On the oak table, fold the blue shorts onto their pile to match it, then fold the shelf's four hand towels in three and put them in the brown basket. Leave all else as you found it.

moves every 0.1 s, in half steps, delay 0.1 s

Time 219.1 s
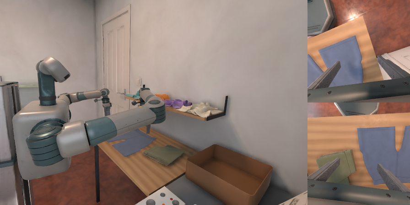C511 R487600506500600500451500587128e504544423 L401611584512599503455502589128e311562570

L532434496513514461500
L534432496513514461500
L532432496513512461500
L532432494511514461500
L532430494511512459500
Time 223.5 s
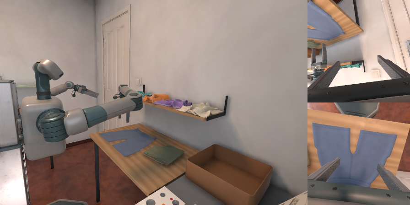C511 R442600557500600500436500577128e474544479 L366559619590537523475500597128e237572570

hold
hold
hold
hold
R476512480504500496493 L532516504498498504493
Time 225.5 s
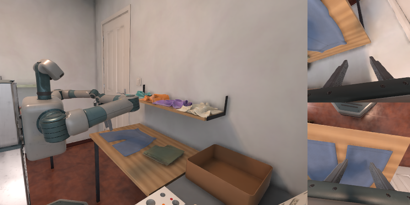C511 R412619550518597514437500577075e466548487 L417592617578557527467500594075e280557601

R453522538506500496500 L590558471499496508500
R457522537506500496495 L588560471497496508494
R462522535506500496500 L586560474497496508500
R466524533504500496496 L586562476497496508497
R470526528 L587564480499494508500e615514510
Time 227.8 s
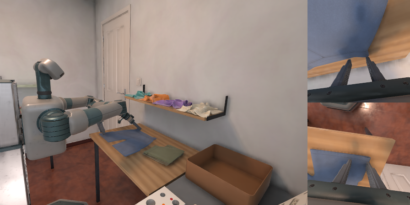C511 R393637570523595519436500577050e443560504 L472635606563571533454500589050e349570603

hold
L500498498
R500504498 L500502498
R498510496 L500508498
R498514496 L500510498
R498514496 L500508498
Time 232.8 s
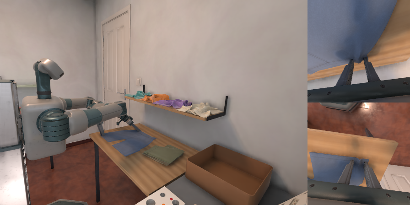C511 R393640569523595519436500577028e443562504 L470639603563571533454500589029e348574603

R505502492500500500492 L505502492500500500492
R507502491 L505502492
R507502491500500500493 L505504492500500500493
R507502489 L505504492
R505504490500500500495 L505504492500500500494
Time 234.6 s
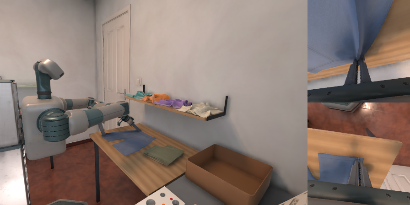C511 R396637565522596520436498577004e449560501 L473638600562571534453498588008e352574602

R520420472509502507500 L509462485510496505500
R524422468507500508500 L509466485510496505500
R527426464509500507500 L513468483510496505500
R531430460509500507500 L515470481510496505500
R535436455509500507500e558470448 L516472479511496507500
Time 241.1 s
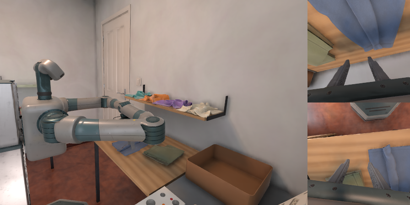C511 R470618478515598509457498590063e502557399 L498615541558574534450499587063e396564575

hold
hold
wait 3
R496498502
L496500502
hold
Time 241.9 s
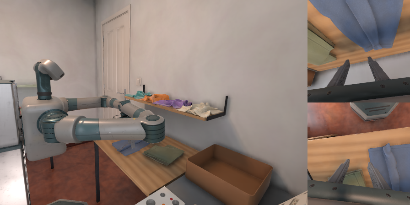C511 R470617478515598508458499591063e502556400 L497614540558575533450500587063e396564576

hold
R496498500
hold
hold
R493498511498508500506 L469496518500514498500e463498537
R489498521498516502511 L442496534500528496500e421498570
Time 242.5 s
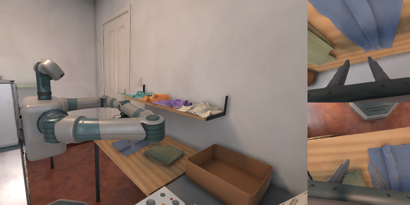C511 R470617478515598508459499591063e502556400 L497614541558575533451500587063e395564576

R486498531498522504500 L421496550502538496500
R485500537498524506506 L415498548500542496500
R485500541498526506500 L419500544500544496500
R485502543498526506505 L423498540500544496500
R485500547498524506500 L427496537502544496500
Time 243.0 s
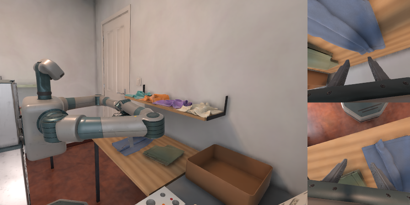C511 R468617485513599504474499597085e502556409 L482614550567573516477500597063e374565592

R484502549498524506506 L428496533502544496500
R484502553498526504500 L432498527500544496500e389496540
R484502555498528504505 L435500523500544498500e396490534
R484504561500530506500 L439502520500544498500e408488527
R485506567500534506506 L441504518500544500500
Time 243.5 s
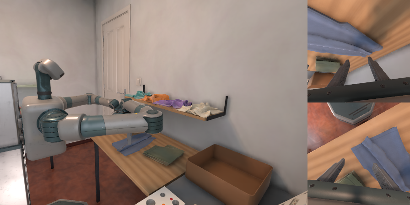C511 R465618497509600500493500600096e501556422 L467614557570571494509500600063e349565603

R485510575502536506500 L445506518500544500500
R484514581502538506506 L445510516500544500500
R484518585502538506500e479508576 L447516514500544500500
R484520589502538506506e476510580 L451518510500544500500
R485522591502538506500 L454520505500544500500
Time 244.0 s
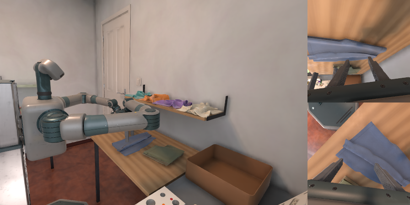C511 R462621513504600499520500598114e498558437 L456617561565571472540500592063e333564607

R484526589502538504504 L458522501500544498500
R486534585504536504500 L463524491500544498500
R486544583504534504500 L469528482500542500500
R488562579502532502500 L476532470500542500500
R489572571502530500500 L483534463500540500500e534532494
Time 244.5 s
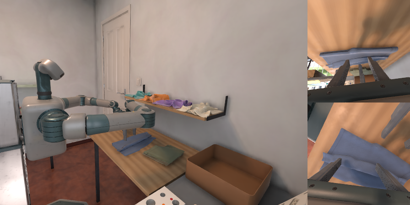C511 R459628532500600499545501589118e493562453 L448622560553571453566500575063e328570607

R492558549502520500500 L490526471500528500500e526520496
R496532524
L497502492500506500500
L500496496
hold
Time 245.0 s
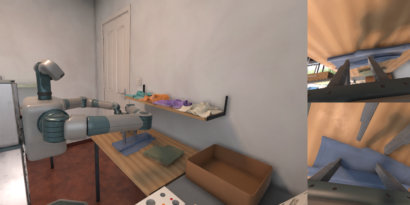C511 R458637540500600499555501583118e488569461 L446627556545570445577500564063e331574607

hold
hold
hold
R502498494 L502498496
hold
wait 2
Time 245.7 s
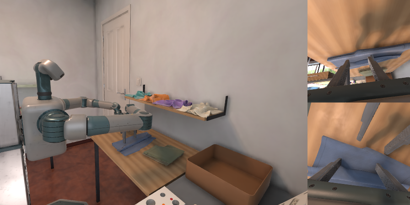C511 R458637540500600500555500583118e489569461 L446627556545570445577500563063e332574607

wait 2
R500502498
R500504498
R500506498
R500506498
R500506498
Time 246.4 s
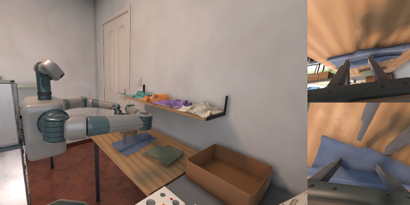C511 R458638540500600500555500583118e489569461 L446627556545570445577500563063e332574607

R500506498
R500504498
R500504498
hold
R500504496
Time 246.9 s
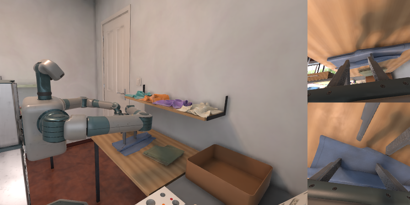C511 R458640540500600500555500583118e488570461 L446627556545570445577500563063e332574607

hold
R500504496
hold
R500498498
hold
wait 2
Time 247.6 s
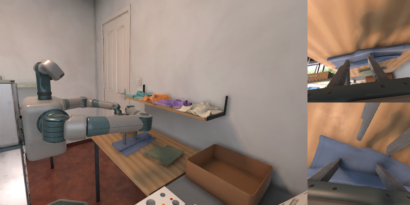C511 R458640540500600500555500583118e489570461 L446627556545570445577500563063e332574607

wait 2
R502496496
R503494492
R507494487
R511496485500502500500
R515496483
R518498479500504500500
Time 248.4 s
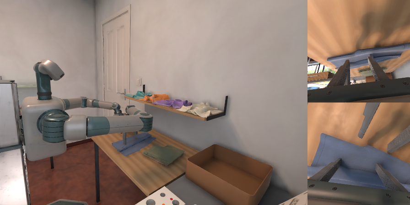C511 R460640539500600500555500583118e489570459 L446627556545570445577500563063e332574607

R522498474
R524498472502504500500
R526498470
R526498468500504500500
R526498466
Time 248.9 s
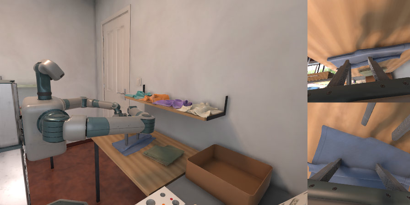C511 R464640533500600500557500582118e492570454 L446627556545570445577500563063e332574607

R526498466500504500500
R526498468
R526498468500504500500
R524498470
R524498470500504500500
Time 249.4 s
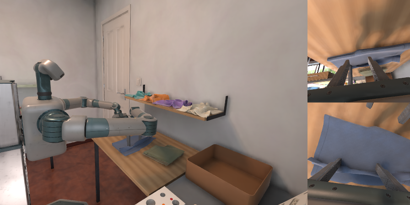C511 R470639527500600500560500580118e495571446 L446627556545570445577500563063e332574607

R522498470500504500500
R524498470500504500500e510498471
R522498470500504500500e508496475
R522498470e508492475
R522498470500504500500e508498473
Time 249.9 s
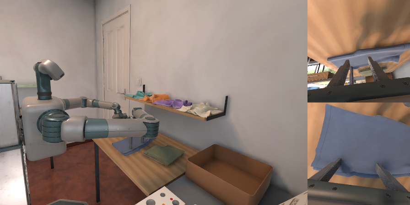C511 R475639521500600500562500579118e498570440 L446626556545570445577500563063e332574607

R522498470500504500500
R524498470500504500500
R522498470500504500500
R522498470
R520498472500504500500
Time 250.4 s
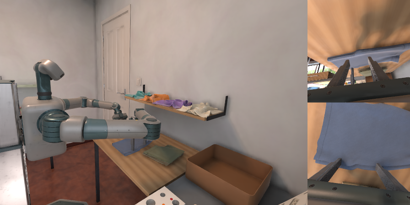C511 R480639515500600500564500577118e499570433 L446627556545570445577500563063e332574607

R515500481
hold
hold
R500498498
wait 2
R500478498493504492486 L507502487
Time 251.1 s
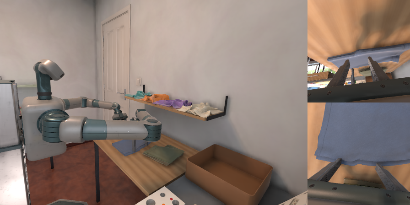C511 R482640512500600500565500576118e500570429 L446627556545570445577500563063e332574607

R500460498485510483466 L516506477
R494456504478514478500 L526512466
R489468513474516474480 L529514462
R480484522474518474500e464470609 L531516460
R474492528474518472500e454460616 L531520460
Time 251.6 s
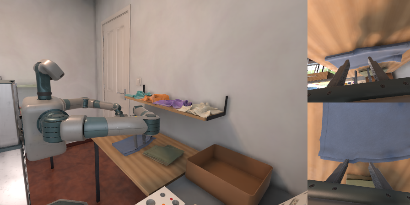C511 R482634513510599489570501571064e498564438 L450628551545570445577500563063e336575606

R474508526476514476500e452462608 L528526466e537512491
R479520520481510481500e456472589 L520532472
R489520513487506489500e470482556 L513522483
R494512504496504494497
hold
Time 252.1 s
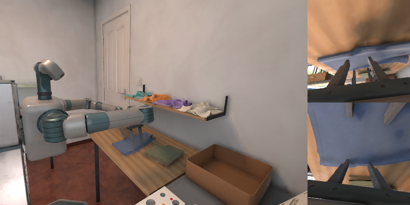C511 R477636518523593472577500564064e490558458 L455634545545570445577500563063e343577604

hold
hold
hold
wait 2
R500502498 L500502498
R500508498 L500510498
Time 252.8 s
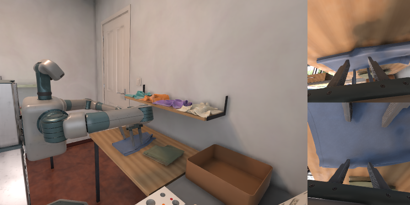C511 R477636518524593471577500563061e489557459 L455635544545570445577500563063e344578604

R498514498 L500518498
R498518498 L502520496
R498516500 L502518496
R498512500 L500514496
R498510500 L500512496
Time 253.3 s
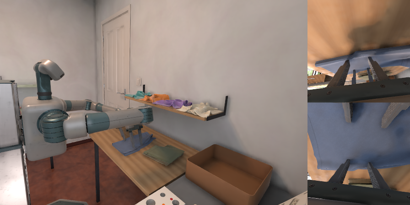C511 R477639519524593471577500563061e489559460 L456638544545570445577500563063e344580604

L500510496
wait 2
R498506498 L500508496
hold
L500506498
hold
R498506498500500500492 L500506496502500502490
L500506496502500502490
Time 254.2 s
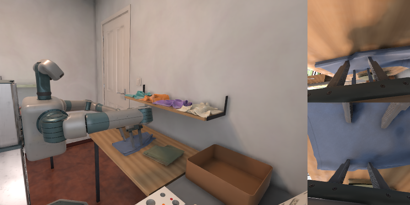C511 R477640519524593471577500563061e489559460 L456639544545570445577500564063e344581604

hold
R500504498
R500506498500498502492 L498506498500500500492
hold
hold
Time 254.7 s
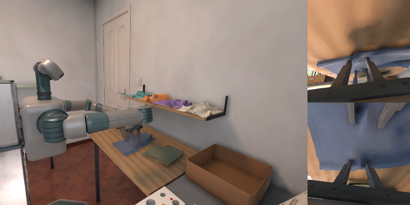C511 R477640519524592471577500564046e489559460 L456639544545570445577500564045e344580604

R498506498502500500500
R498506498502500500492 L500506498502500502492
hold
hold
hold
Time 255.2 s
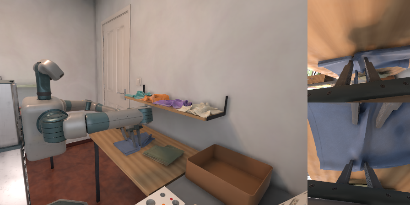C511 R477640519524593471577500564038e489559460 L456639544546570445577500564038e344580604

R500504498500500500492 L498506498500500502492
hold
R500506498
hold
R500506496500500500492 L498508498502500502492
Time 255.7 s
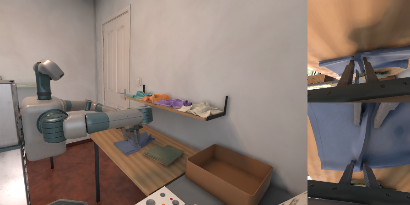C511 R477640519524593471577500564030e489559460 L456639544545570445577500564030e344580604

hold
L498506498
hold
R500506498500500500490 L498506498500500502492
R500506498500500500490
L498508496
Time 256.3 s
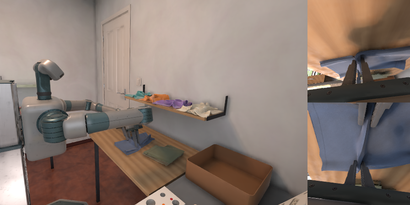C511 R477640519524593471577500564014e489559460 L456639544545570445577500564015e344580604

hold
R500506496500500502495 L498506496502500500492
L498506498502500502492
hold
R500506498500500500500 L500508498
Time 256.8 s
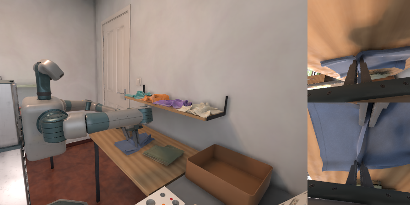C511 R477640519524593471577500564010e489559460 L456639544546570445577500564010e344580604

R500506498500500500495 L500508498500500502495
R500506498500500500495
L498506498
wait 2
L498508498
hold
R500506496
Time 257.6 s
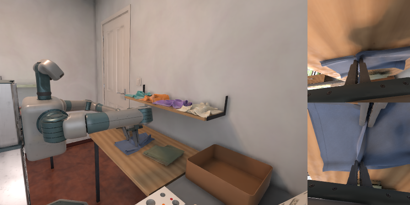C511 R477639519524593471577500564006e489559460 L456639544546570445577500564006e344580604

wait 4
R500478496 L498480498
R500450494 L498454498
R500424494e497434492 L500428498
R500412494e492414495 L498416498
R498406496502496498500e484400499 L496412498502498502500
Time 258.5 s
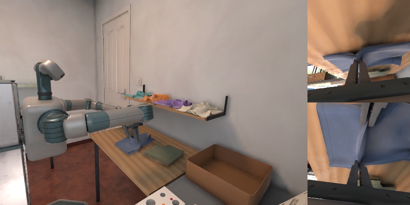C511 R477632519524593471577500564006e489555459 L456631544545571445577500564006e344578604

R498408496500494498500e484410495 L496410496500496502500
R496404498500492498500e479408493 L492404495500494502500
R494402496500492498500e475408494 L489402493498492502500
R492404499500490496500e473416494 L485404491498490502500
R492410499502490496500e471418492 L483410489498490502500
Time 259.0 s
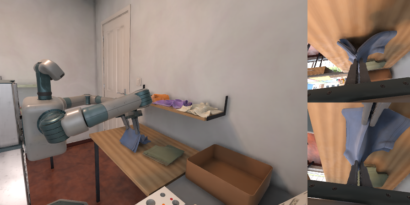C511 R476612519527593473574498567006e485534458 L455612543546571447574501567006e343567605

R494424500502488496500e469426494 L481424489498488502500
R496436502502488496500e474440496 L481436489496488502500
R496450504502482496500e482460495 L481450491494482502500
R496460506502478496500 L483458493494478502500
R497466510502474496500 L483464493494474502500
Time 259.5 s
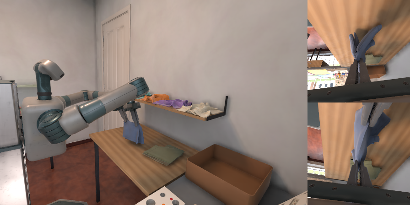C511 R475598520532592477567495574006e480519456 L451598542551570450567504574006e338557606

R495468514502474496500 L481466493494472502500
R495468516504472494500 L479470493494472502500e472466500
R491472519504472494500 L478472496494472500500
R489474521504472494500 L478472496494472500500
R490476525504472494500 L476476496492472501500
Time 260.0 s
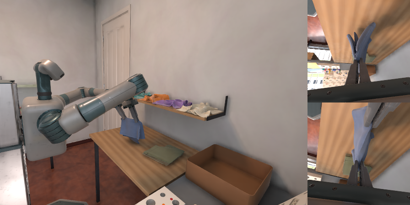C511 R474591523539591486550492586006e478515455 L447591541559569459551508586006e332550606

R490478527504472494500 L474478498492472503500
R488480529504472494500 L474480496492474503500
R486484529504472496500 L472482496494474502500
R484486531504472496500 L472486496494472502500
R484490533504472496500 L470490498494472502500
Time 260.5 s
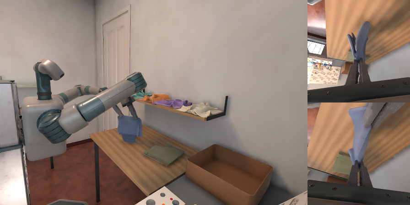C511 R472587530544590496532488594006e476513455 L442587541566568467532514594006e325546606

R484492533504474494500 L470494498494474500500
R490494523502482496500 L478494500496482500500
L488496497498490500500
R498498502
hold
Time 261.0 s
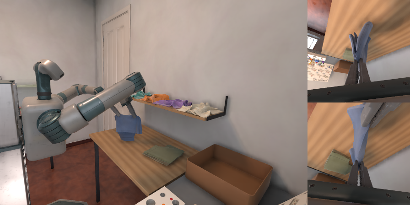C511 R469586535547588504518486597006e475512457 L437586541570567475518517597006e320544606

hold
hold
hold
hold
hold
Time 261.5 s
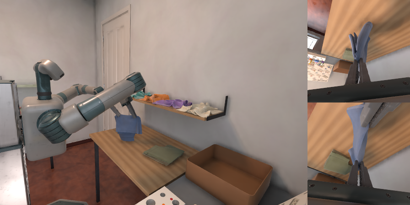C511 R469586535547588504518486597006e475513457 L437586541569567475518517597006e321544606

hold
hold
hold
hold
hold
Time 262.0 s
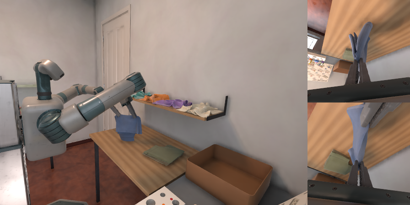C511 R469586535547588504518486597006e475513457 L437586541569567475518517597006e321544606

hold
hold
hold
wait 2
B499494500
B497483500
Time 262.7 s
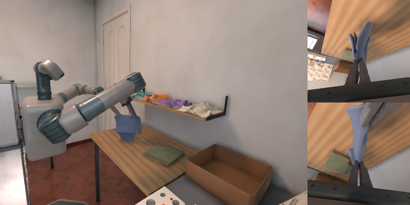C511 R469586535547588504518486597006e475513457 L437586541569567475518517597006e321544606

B494469500
B492457500
B491448500
B490443500
B489441500
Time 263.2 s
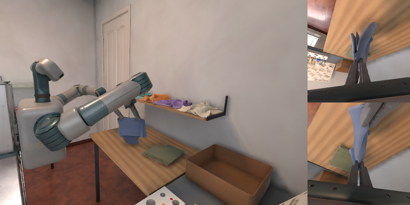C511 R480586516547588504518486597006e485512441 L448586522569568475518517597006e330544590

B490443500
B491448500
B492457500
B494469500
B497482500
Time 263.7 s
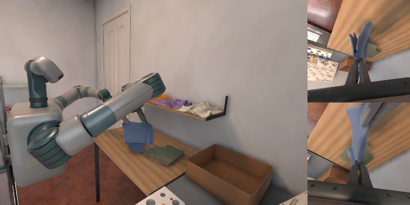C511 R494586492546588504518486597006e499513416 L462586497569568475518517597006e344544564

hold
hold
hold
hold
hold
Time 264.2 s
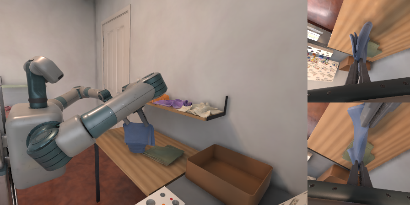C511 R495587490547588504518486597006e501513412 L462586496570567475518517597006e346544560

hold
hold
hold
hold
hold
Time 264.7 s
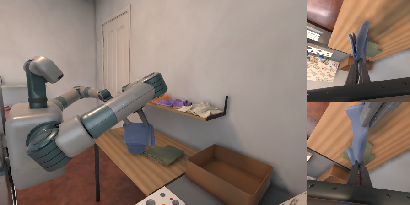C511 R495586490547588504518486597006e501513412 L463586496569567475518517597006e346544560

L500498496
hold
hold
hold
hold
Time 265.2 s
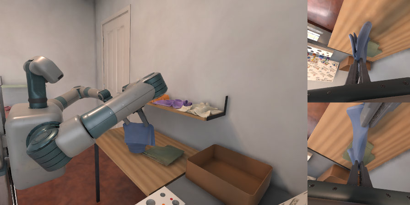C511 R495586490547588504518486597006e501513412 L463586496569568475518517597006e346544560

hold
hold
hold
hold
hold
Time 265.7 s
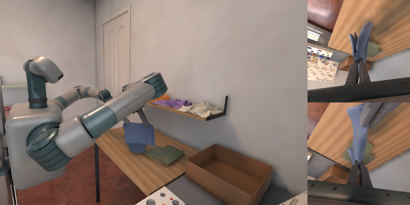C511 R495586490547588504518486597006e501513412 L463586496569567475518517597006e346544560

hold
hold
hold
hold
hold
